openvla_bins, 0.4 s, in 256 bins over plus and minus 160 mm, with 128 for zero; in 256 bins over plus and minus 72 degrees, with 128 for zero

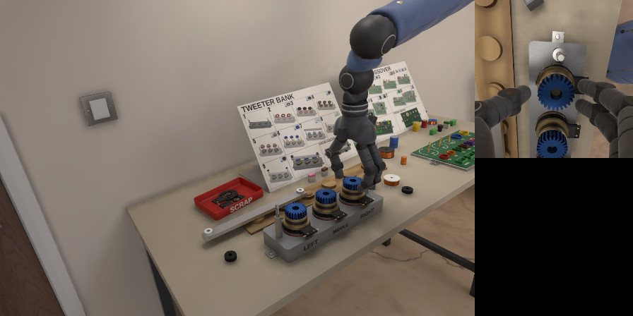R 306 53 834, 11 91 40, 52 29 -81, 63, tips 0 -43 176, 15 42 178, -15 42 177. Base. Camera 1382, -11 -91 -40

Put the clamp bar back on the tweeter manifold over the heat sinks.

74 115 117 128 128 128 108 128 128 129 128 128 128 128 127 129 128 128 128
